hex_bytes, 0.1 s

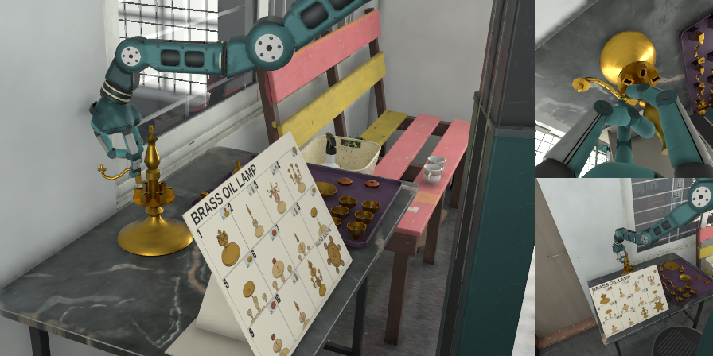R -270 553 1304, 20 98 1, 97 -20 10, 20, tips 0 29 106, 11 6 152, -11 7 152. Base. Camera 718, 1 40 92, 100 -3 0

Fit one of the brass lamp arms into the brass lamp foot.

7FC803804800800800F6A800800800800800800800800800800800800
